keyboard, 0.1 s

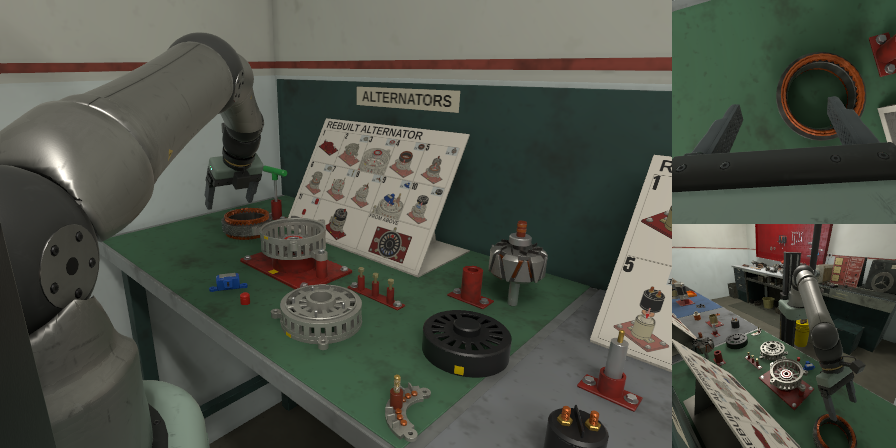R -252 305 1073, -30 85 44, 83 0 56, 90. Base. Camera 404, 0 32 95, 100 1 0

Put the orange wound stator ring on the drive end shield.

> a4 f1 w5 i1
